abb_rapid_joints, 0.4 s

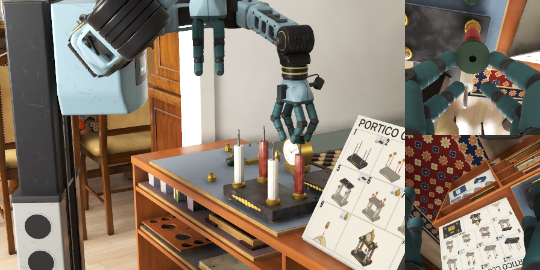R joints 127 73 -83 137 129 -109 -19, 268 -232 424, 0 0 -100, 0 100 0, 112, tips 19 -66 131, 19 66 131, -19 66 131, -19 -66 131. L joints 96 26 -103 97 -85 79 17, 461 60 208, 0 0 -100, 61 -79 0, 29, tips 19 23 132, 19 -23 131, -19 -17 130, -19 17 130. Torso joints 753. Base. Camera 276 -1463 603, -2 97 -25, 100 1 -2
T_ROB_R: MoveAbsJ [126.5,73.0,-83.0,136.5,129.5,-109.3,-18.8], vmax, fine, tool0;
T_ROB_R: g_MoveTo 111.7;
T_ROB_R: Set_thumb [18.6,-65.9,131.1];
T_ROB_R: Set_index [18.6,65.7,131.2];
T_ROB_R: Set_middle [-18.6,65.7,131.2];
T_ROB_R: Set_ring [-18.6,-65.7,131.2];
T_ROB_L: MoveAbsJ [96.5,26.2,-103.0,96.8,-85.3,79.0,17.1], vmax, fine, tool0;
T_ROB_L: g_MoveTo 29.5;
T_ROB_L: Set_thumb [18.6,23.0,131.6];
T_ROB_L: Set_index [18.6,-22.7,131.3];
T_ROB_L: Set_middle [-18.6,-16.7,130.1];
T_ROB_L: Set_ring [-18.6,17.2,130.3];
Set_torso [752.7];
Set_base [0.0,0.0,0.0];

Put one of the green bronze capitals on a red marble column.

T_ROB_L: MoveAbsJ [94.1,25.5,-104.6,96.0,-87.7,76.6,17.3], vmax, fine, tool0;
T_ROB_L: g_MoveTo 13.5;
T_ROB_L: Set_thumb [18.1,15.6,129.3];
T_ROB_L: Set_index [18.6,-10.7,128.3];
T_ROB_L: Set_middle [-18.6,-10.7,128.2];
T_ROB_L: Set_ring [-18.6,10.7,128.3];
Set_base [-0.1,-0.1,0.0];
